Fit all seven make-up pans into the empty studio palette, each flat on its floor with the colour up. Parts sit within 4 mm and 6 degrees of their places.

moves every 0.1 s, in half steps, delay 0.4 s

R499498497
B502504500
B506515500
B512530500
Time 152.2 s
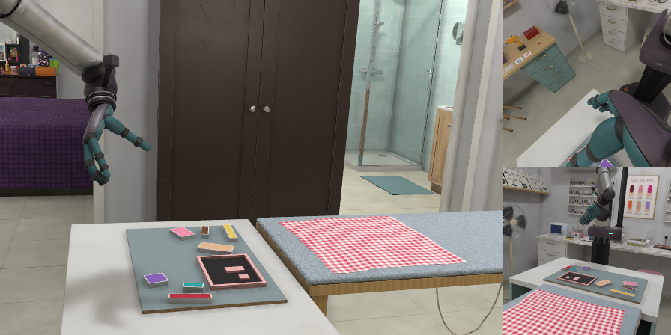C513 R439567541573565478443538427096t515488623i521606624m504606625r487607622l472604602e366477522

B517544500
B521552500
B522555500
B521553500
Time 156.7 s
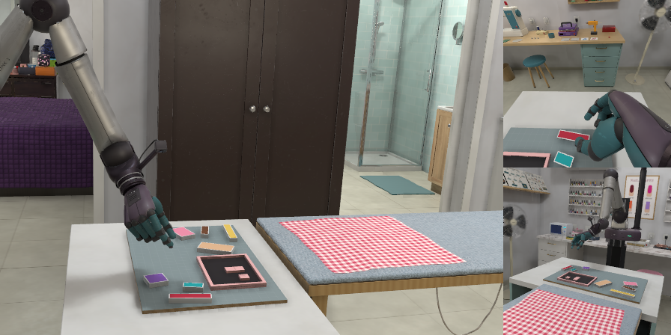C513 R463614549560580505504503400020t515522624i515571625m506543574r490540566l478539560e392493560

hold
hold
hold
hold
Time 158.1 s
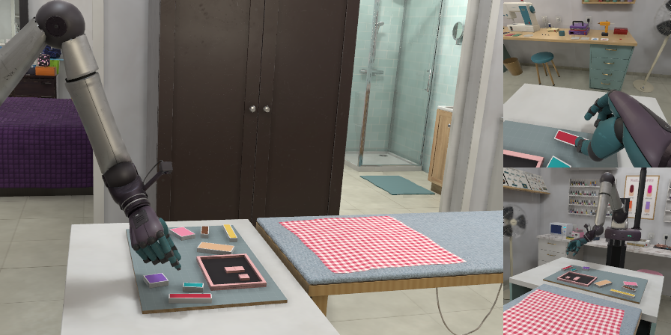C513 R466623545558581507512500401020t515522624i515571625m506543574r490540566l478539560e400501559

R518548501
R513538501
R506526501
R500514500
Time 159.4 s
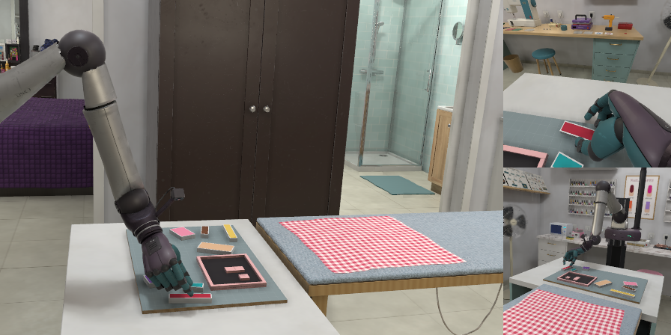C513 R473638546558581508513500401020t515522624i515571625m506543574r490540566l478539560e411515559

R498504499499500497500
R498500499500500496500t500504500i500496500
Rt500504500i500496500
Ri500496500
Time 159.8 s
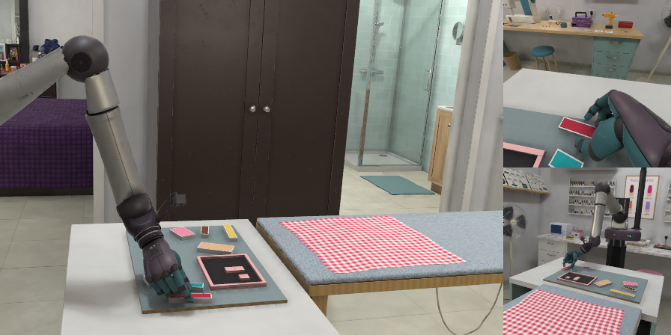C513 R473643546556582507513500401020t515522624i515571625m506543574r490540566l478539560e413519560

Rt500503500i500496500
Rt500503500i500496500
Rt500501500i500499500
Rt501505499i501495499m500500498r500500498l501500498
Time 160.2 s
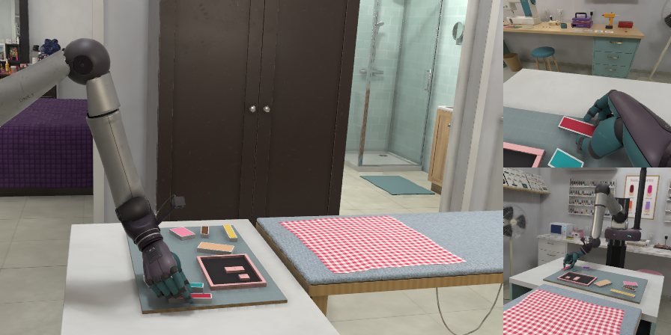C513 R474643546558581507513500401014t515527624i515567625m506543574r490540566l478539560e413519560

Ri501494498m500500497r500500497
Rt501507498i501493498l501500497
Rm500500497r500500497
Rm500500497r500500497l501500497
R497492501m500500497
R497482501t500506499m500500497r500500497l500500498
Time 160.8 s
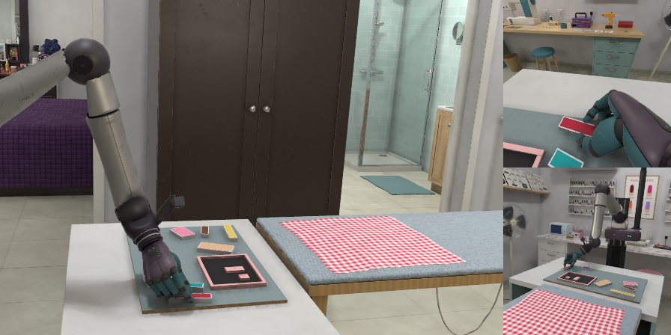C513 R474643546558581508513500401010t515529624i515564625m507544573r490540565l479539558e413519560

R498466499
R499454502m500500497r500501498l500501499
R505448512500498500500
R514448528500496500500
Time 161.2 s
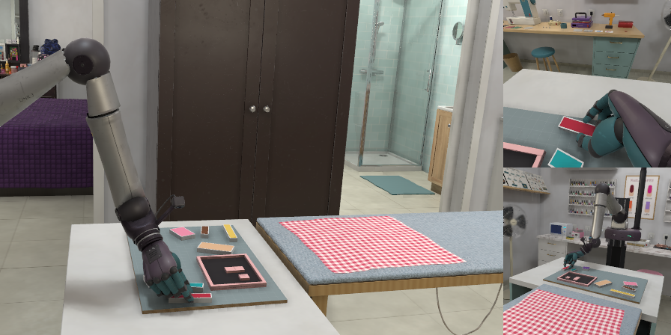C513 R473642546558581508513500401010t515529624i516563625m507544569r490540561l479539555e413518560

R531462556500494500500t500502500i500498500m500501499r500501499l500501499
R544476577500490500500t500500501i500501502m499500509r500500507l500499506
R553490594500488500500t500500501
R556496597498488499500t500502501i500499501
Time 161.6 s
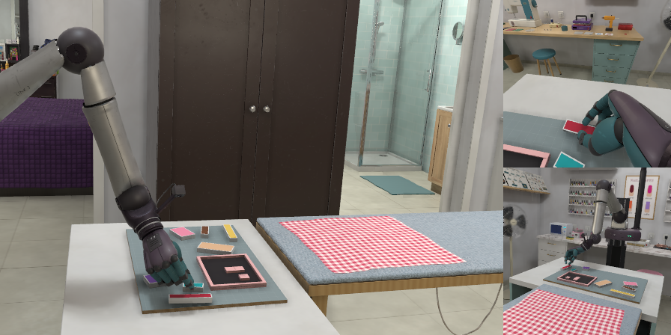C513 R474635547558581508514500401002t515534623i516558624m507544566r490540559l479540554e410514560

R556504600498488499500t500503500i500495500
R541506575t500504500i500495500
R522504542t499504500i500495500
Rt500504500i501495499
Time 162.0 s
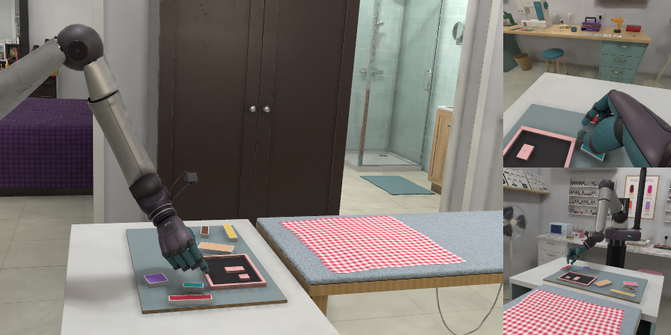C513 R482631560557581511519500402002t515535624i516559626m506543573r490540565l478539559e408512564

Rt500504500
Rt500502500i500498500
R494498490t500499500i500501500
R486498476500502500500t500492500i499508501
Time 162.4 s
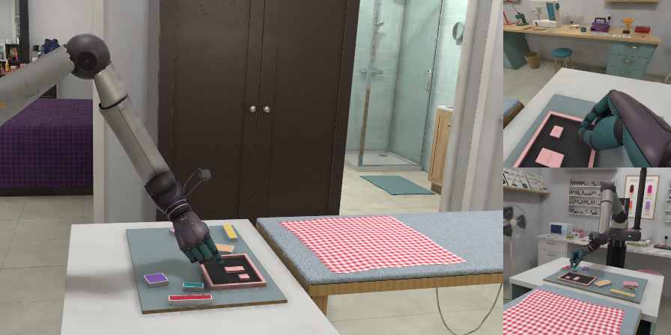C513 R488632572557582513523499403000t515539624i516554626m506544575r490540566l478539560e411517569

R474498451t500485500i499516500
R460498423500504500500t500484500i498518500
R448502400503504499500
R442510390503504499500
R444518398503504499500
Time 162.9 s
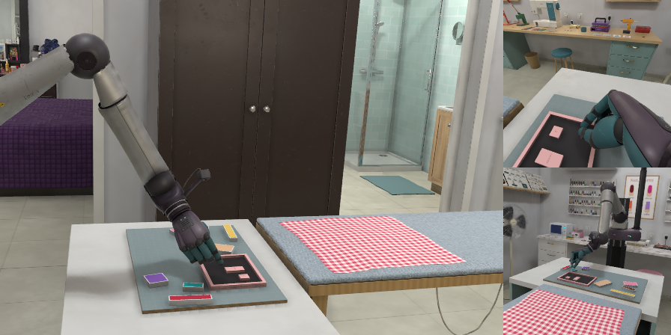C513 R487632570557581512523499403000t515536625i516556626m506544575r490540566l478539560e410516568

R452528414
R467530440
R480526466500502500500
R492516486
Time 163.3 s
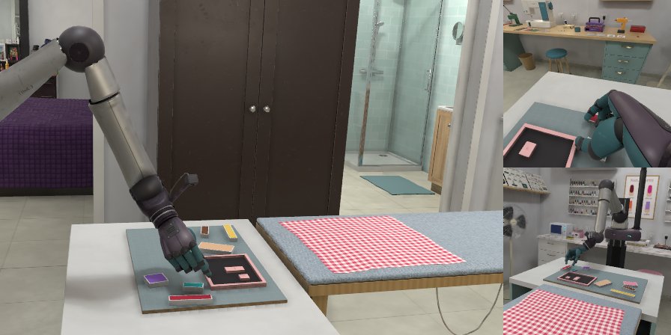C513 R480632556557581512521500402020t515523625i515571626m506544575r490540566l478539560e409513563

hold
hold
hold
R497508501499500502500
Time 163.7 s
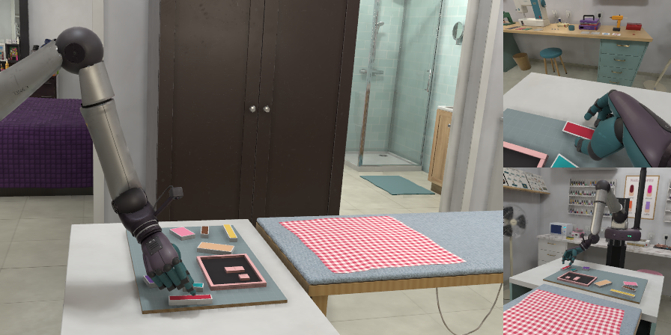C513 R474637544557581512520500402021t515522625i515572626m506544575r490540566l478539560e410514558

R499516502498500503500
R499524502
R497522501
R498518499
R498512499t500506500i500493500
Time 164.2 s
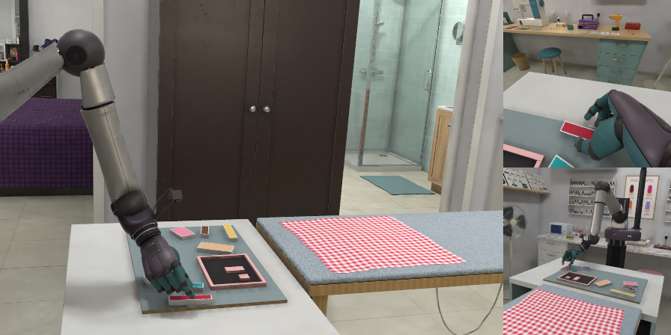C513 R474638544557581511519500402021t515522625i515572626m506544575r490540566l478539560e411515558

R498506499501500498500
R498500499502500497500t500506500i500493500
Rt500505500i501493500
Rt500505500i501493500
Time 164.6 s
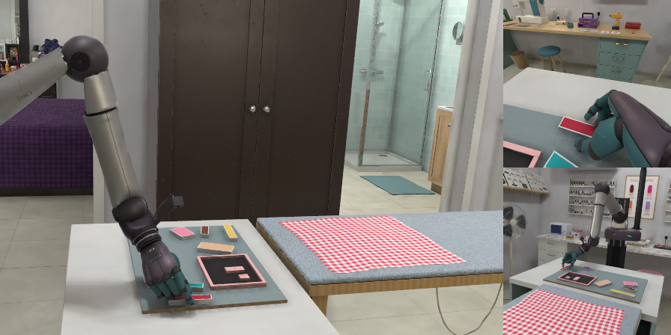C513 R474643544556582511519500402021t515522625i515572626m506544575r490540566l478539560e413518559

Rt500501499i500496499
Rt501506498i501493497m500500498r500500499l501500499
Rt501507498i501492497m500500497r500500497l501500497
Rt501510498
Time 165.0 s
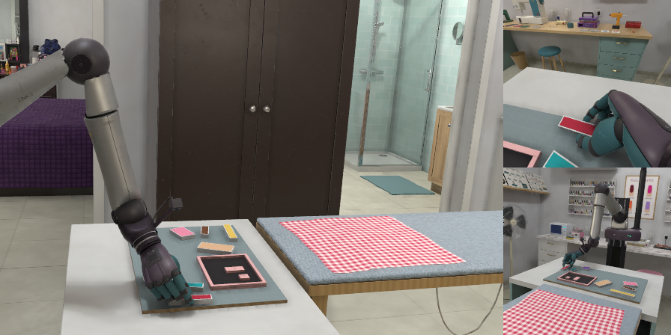C513 R474643544557581511519500402011t515528625i515565626m506544575r490540566l478539560e413519558

Rt501509498m500500497r500500497
Rt501508498m500500497r500500497l500500498
hold
Rm500500497r500500497l500500498
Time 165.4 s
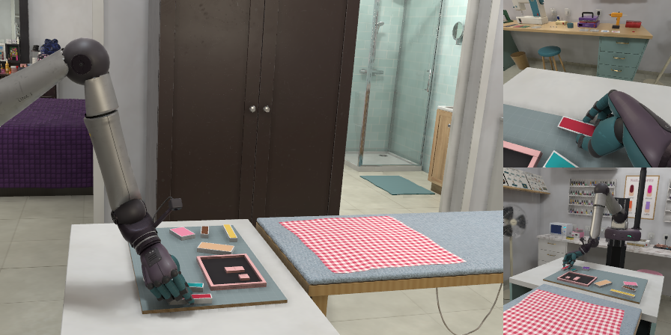C513 R474643544557581511519500402010t515528624i516562625m506544573r490540565l479539559e413519558

R498492499
R498482499m500500497r500501498l500501498
R498466499
R499454502
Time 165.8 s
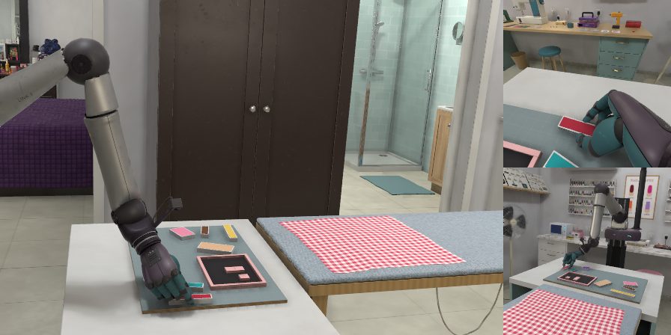C513 R474643544557581511519500402010t515529624i516562626m506544570r490540561l479539556e413519558

R504446514500498500500m500500498r499501499l500501499
R513448530
R531460559500496500500
R545476584500494500500
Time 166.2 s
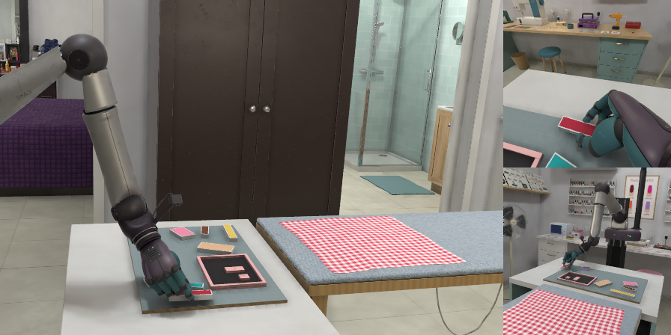C513 R474640544557581511519500402010t515529624i516562626m506544567r490541559l478540554e412517558

R555488604500492500500
R557496607500494500500e514528537
R559504608500494500500
R555512606500494500500
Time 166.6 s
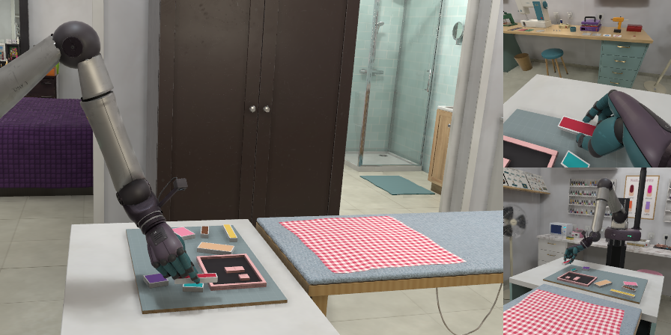C513 R477632550557581512521500402010t515529624i516562626m506544565r490542558l478541553e408511560

R544522589503494499500
R532528566
R518526537501496498500
R507520516500498500500
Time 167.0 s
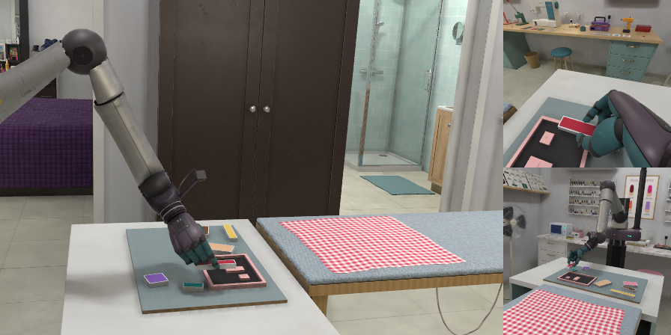C513 R487632569556581514525500403010t515529624i516562626m506544565r489542558l478541553e409514567

hold
hold
hold
R501502498
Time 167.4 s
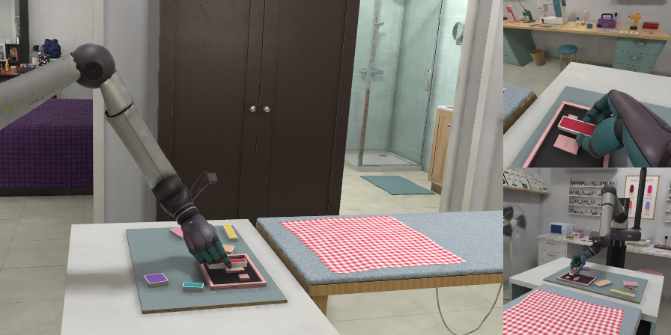C513 R493636580556581516527501404010t515529624i516562626m506544565r489542558l478541553e413522572

R501506498
R501510498
R498510499
R498508499
R498506499
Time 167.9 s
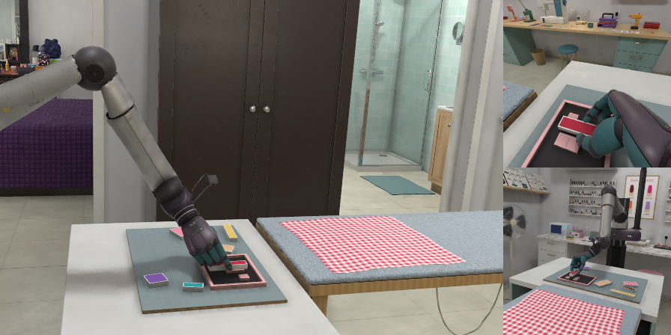C513 R493638580556581516527501404010t515529624i516562626m506544565r489542558l478541553e413523573

R498506499
R498506499
R498504499
R498502499
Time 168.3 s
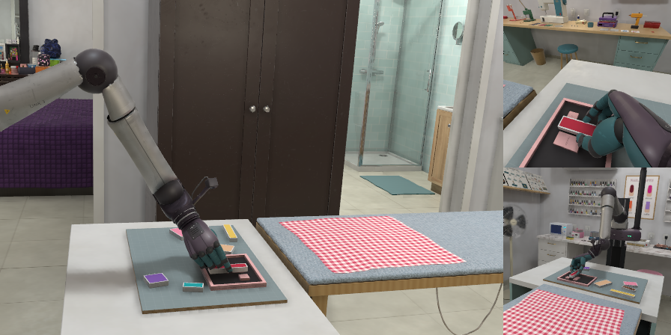C513 R493639580556581516527501404010t515529624i516562626m506544565r489542558l478541553e414525573

hold
hold
Rt501506499i501494499
Rt500502500i500498500
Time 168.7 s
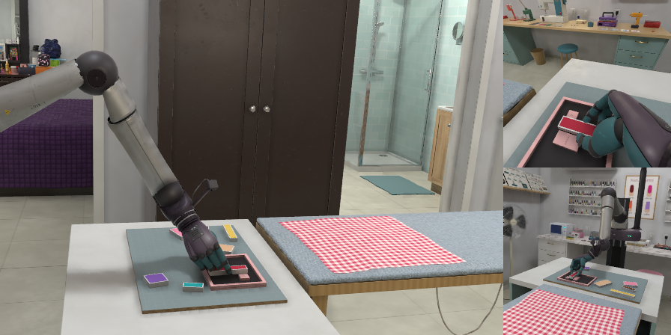C513 R493641580556581516527501404010t515529624i516562626m506544565r489542558l478541553e414526573

Rt500499500i500501500
R498498499t500496500i500503500
Rt500494500i500505500
Rt500494500i500506499m500499503r500500502l501499502
Rt500497500m500498504l501498503
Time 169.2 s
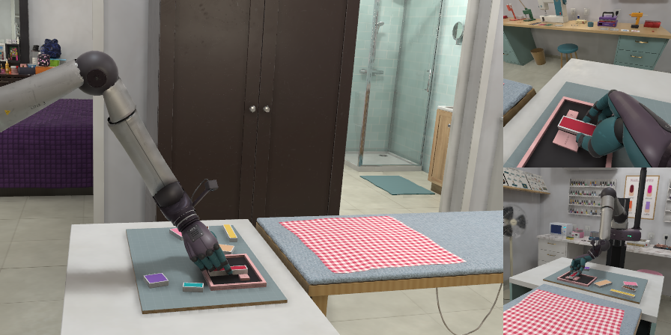C513 R493641580556581516527501404010t516529624i516563626m506544565r489542558l478541553e414526573

Ri500502500m500500507r501497504l500499502
Rt500502500m500500506r501498504l500500502
Rm500502504l500500502
Rm500500502r500500502
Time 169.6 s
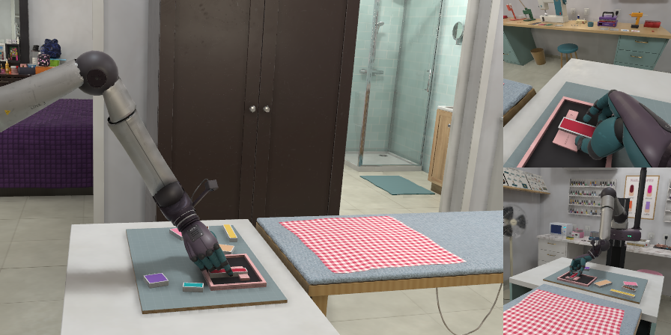C513 R493641580556581516527501404019t515523625i516569626m506544566r490542559l479540554e414526573

Rm500500502r500500502l500500502
Rl500500502
hold
R498498499r500501501l501499502
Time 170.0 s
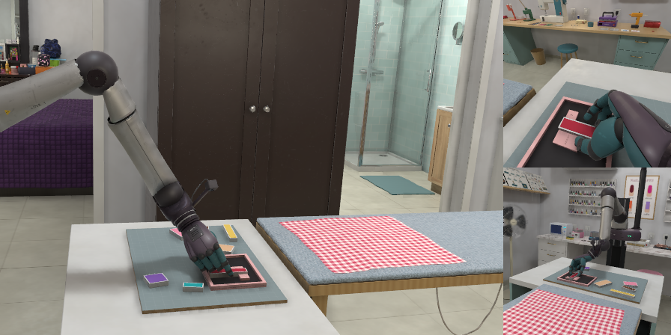C513 R493641580556581516527501404018t516524624i516570626m506544573r491540564l478540557e414526573

R498492499
R497482501500502500500t499494500i499505500
R496468507t499486500i499513500
R494458519500506500500
R485460551500516500500t500491500
R480468585500526500500
R473482615500534500500
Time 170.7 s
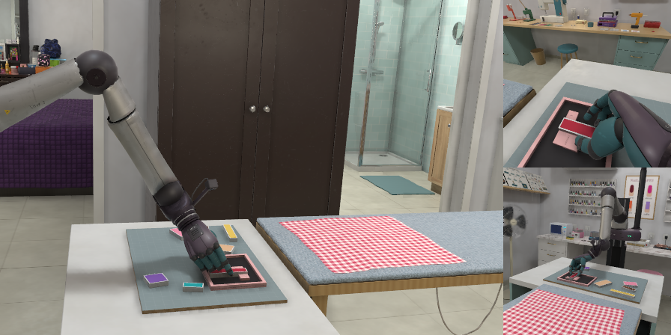C513 R493640580556581516527501404019t515524625i516571626m506543574r491540566l479539560e414525573

R469494629500538500500
R466502635500540500500
R467510633500538500500
R471520619500534500500
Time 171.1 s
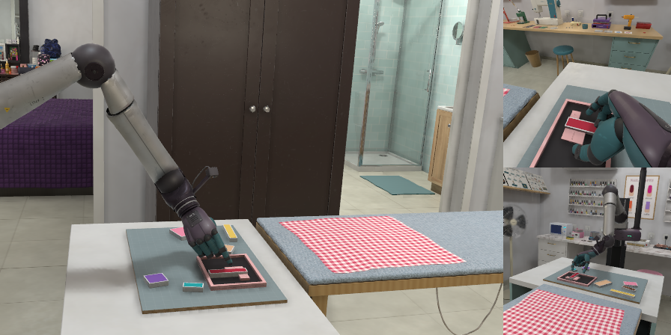C513 R491633587557581512520501402037t515511625i515583626m506543574r491540566l479539560e412523576

R475528598500530500500
R483526564500520500500
R491520532
hold
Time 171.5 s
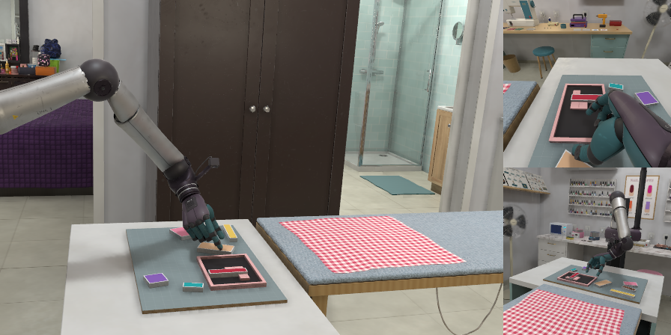C513 R486633612558581497494501400038t515510625i515583626m506543574r491540566l479539560e411537594

R498504499500500500500
hold
hold
hold
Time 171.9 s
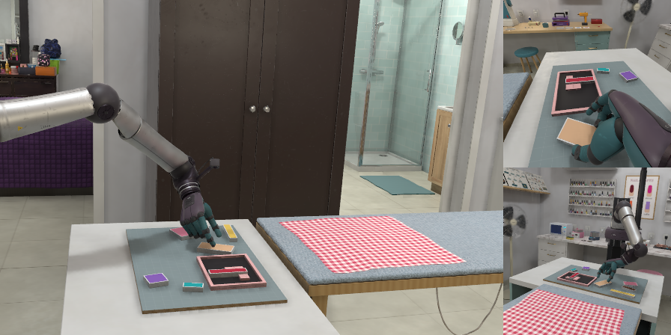C513 R483638623557581490483500402038t515510625i515583626m506543574r491540566l479539560e409547601

hold
hold
hold
R500498496
hold
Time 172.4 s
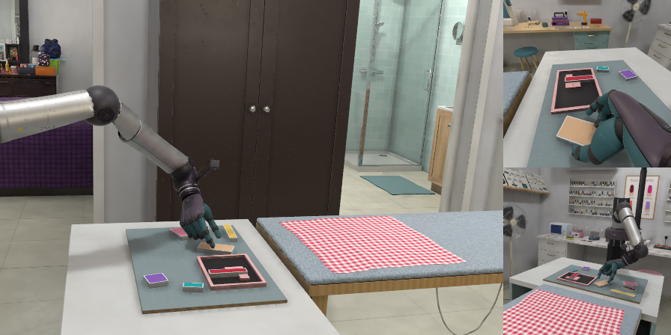C513 R483638623557581490483500401038t515510625i515583626m506543574r491540566l479539560e409548601

hold
R499506497
R501514498501500503500
R501522498
R499522497
R499518497
R499510497t500505500i500497500
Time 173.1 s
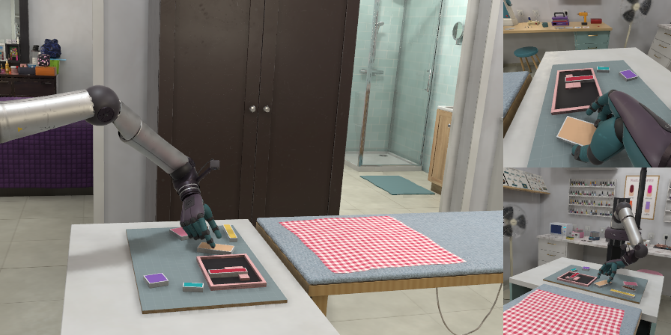C513 R483638623557581490483500401038t515510625i515583626m506543574r491540566l479539560e409548601

R499506497
R499502497499500497500t500505500
Rt500504500i500495500
Rt500503500i500494500
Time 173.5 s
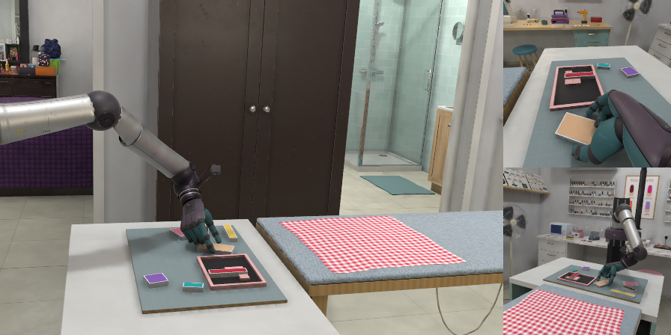C513 R483642623556582490483500401038t515510625i515583626m506543574r491540566l479539560e409552601

Rt500504500
Rt500498500i500493500
Rt501503499i501495499
Rt501507499i501491498m500500497r499500497l500500498
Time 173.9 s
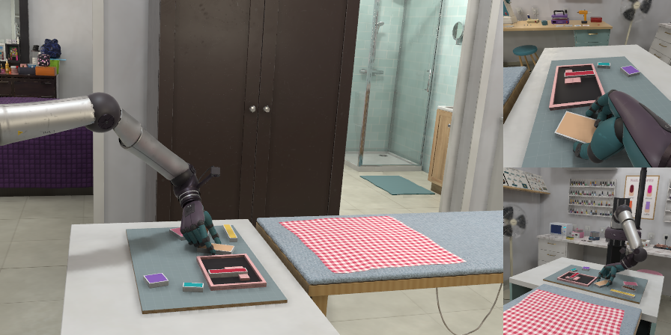C513 R483643623557581490483500401031t515515625i515580626m506543574r491540566l479539560e409552601

R498498499t501509499i501494499l500500497
Rt500509499i500493499m500500497
Rm500500497r500500497l501500497
Rm500500497
Rt501507499m500500497r500500497l501501498
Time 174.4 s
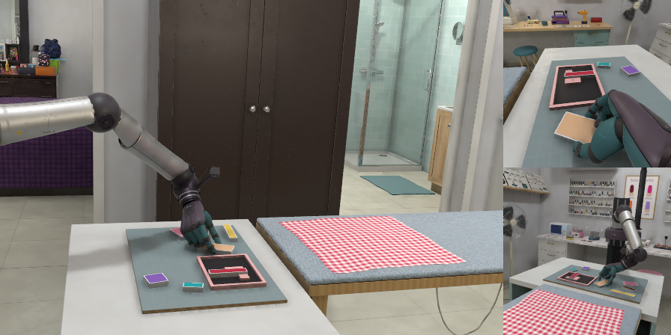C513 R483643623557581490483500401028t515516624i515574626m506543574r490540565l479539560e409552601

R499494497m500500497l500501498
R499486497
R499474497m500501498r500501498
R497458496t500507499m500501498l500501499
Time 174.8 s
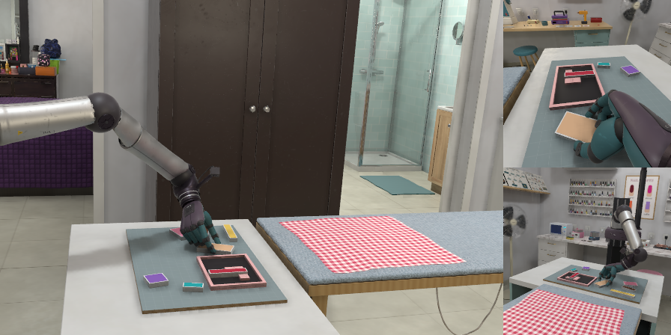C513 R483643623557581490483500401027t515517624i514575626m506543569r490540561l479539556e409552601

R498450495500498500500
R498446492500492500500
R499456486500480500500
R499468477500468500500
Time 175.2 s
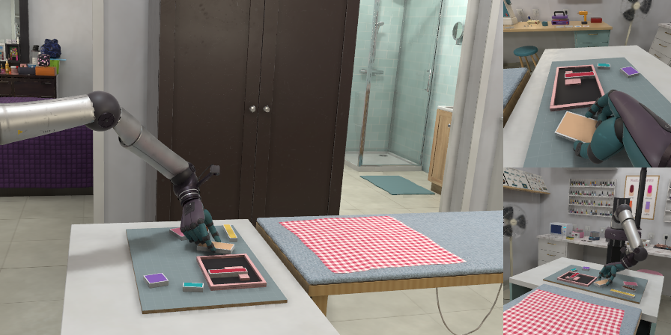C513 R483641623557581490483500401028t515517624i514575626m506544567r490540560l479540554e409551601

R499482472501458498500
R500492468500452500500
R499496470502450501500
R498498467502450501500e492440466
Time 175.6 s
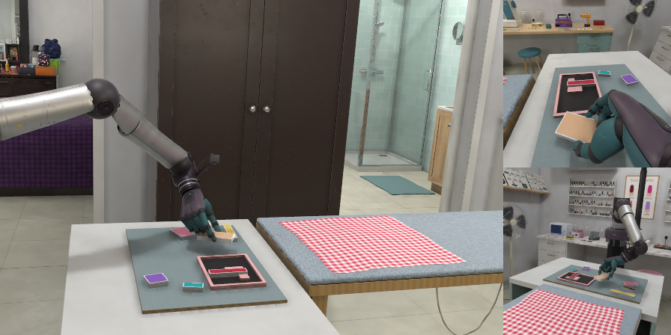C513 R483633622558581492487500401028t515516624i514575626m506544565r490541559l478541553e409542599

R500498468502452501500
R500498468500452500500
R500498468500452500500
R500498468500452500500
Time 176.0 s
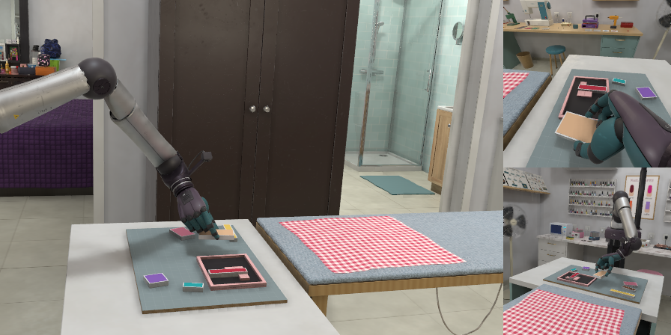C513 R483631618558581508514500401028t515517624i514575626m506544565r490541559l478541553e409529592

R499498470500450500500
R501498469500450500500
R501498469502450501500
R501498469502452501500
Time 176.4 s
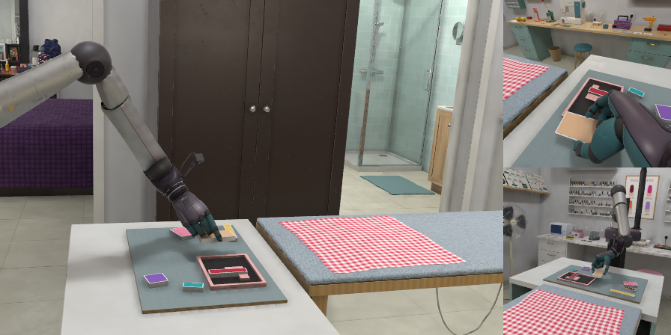C513 R484631614553581524542500409028t515517624i514575626m506544565r490541559l478541553e407521586

R500498470502452501500
R502498471500452500500
R502498471500450500500
R504496472501450498500
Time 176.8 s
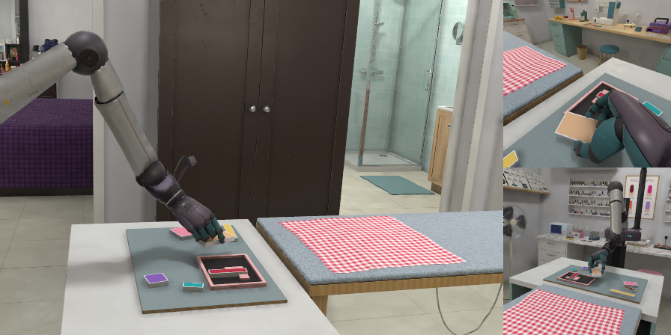C513 R484631609543581539567500425028t515517624i514575626m506544565r490541559l478541553e407515579

R504498472503450499500
R506498473503450499500
R506498473502450501500
R506496473501450498500
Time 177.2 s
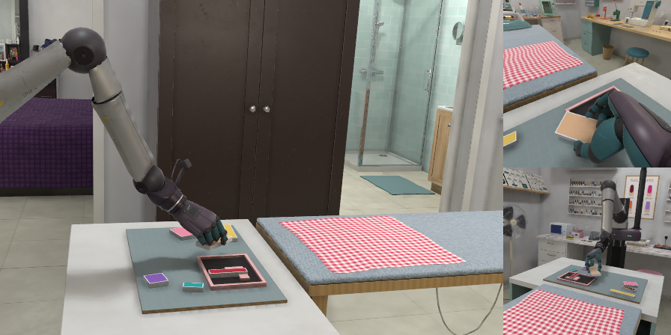C513 R484631605530582549585501447028t515517624i514575626m506544565r490541559l478541553e409514566

R505496475501450498500
R507494474503450499500
R507496474503450499500
R507502474503452499500
